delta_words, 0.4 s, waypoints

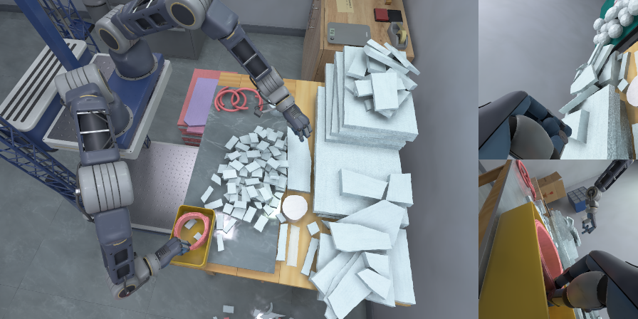R -193 914 179, 53 84 14, 55 -46 70, 0, tips 11 33 106, 15 45 106, 5 37 55, -9 35 48. L 192 758 499, 38 89 -24, -46 41 79, 0, tips 18 -37 68, 15 -40 104, 5 -37 62, -8 -34 55. Camera 972, -2 87 49, 100 2 0

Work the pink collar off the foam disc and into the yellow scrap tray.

R down 3 open 1t501492500i498510501m500500505r500499505 L right 0t500500500i499499501m500500500r500500500
